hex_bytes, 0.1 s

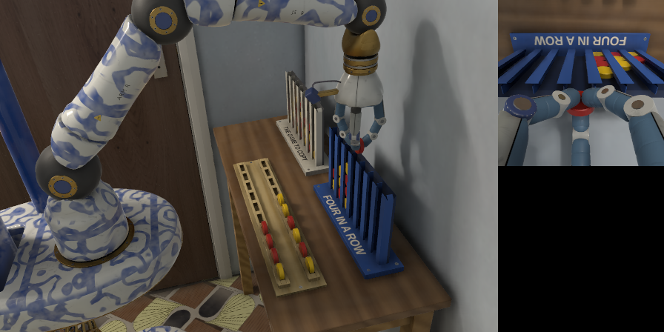R 172 449 750, 0 100 0, 31 0 95, 7, tips 0 -10 145, 9 5 144, -14 7 146. Base. Camera 1425, -5 54 84, 100 9 0

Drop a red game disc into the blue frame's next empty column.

7FC7FE82A800800800FFF8008008007F97E07F680381A80F800800800
